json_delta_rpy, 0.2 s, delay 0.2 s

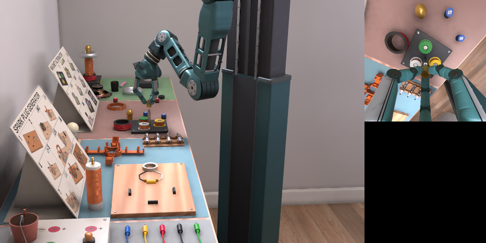R 96 -341 911, 0 0 -100, -81 59 0, 15, tips 0 -16 151, 14 8 151, -13 8 151. Base. Camera 1273 1197 1470, -63 -71 -31, -75 66 1

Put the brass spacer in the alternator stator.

{"arm": {"position": {"x": -0.4, "y": 0.5, "z": -12.4}, "grip": 0.00, "index": {"index_x": -0.2, "index_y": 0.9, "index_z": 0.8}}}
